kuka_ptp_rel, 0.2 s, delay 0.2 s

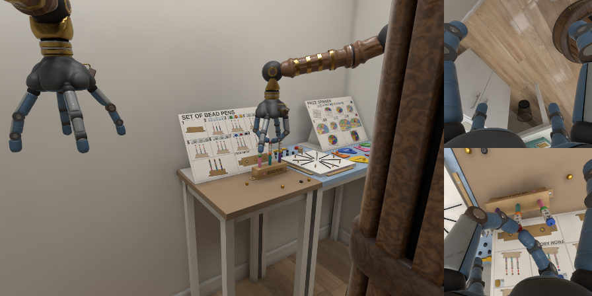R joints 42 47 -103 89 47 -80 16, 599 -106 945, 0 0 -100, 77 64 0, 6, tips 0 -12 163, 126 0 172, 0 14 164, -127 0 172. L joints 107 61 -106 114 57 -88 117, 420 572 1090, 0 0 -100, 26 -97 0, 195, tips 0 110 179, 110 0 179, 0 -110 179, -110 0 179. Torso joints 658. Base. Camera -261 470 1225, 89 -37 -28, -39 -92 -2

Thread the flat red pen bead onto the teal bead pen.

R: GRIP(16.3)
R: SET_thumb({thumb_x 0.0, thumb_y -4.7, thumb_z 0.0})
R: SET_index({index_x 6.2, index_y 0.0, index_z -3.8})
R: SET_middle({middle_x 0.0, middle_y 4.4, middle_z -0.1})
R: SET_ring({ring_x -7.1, ring_y 0.0, ring_z -5.1})
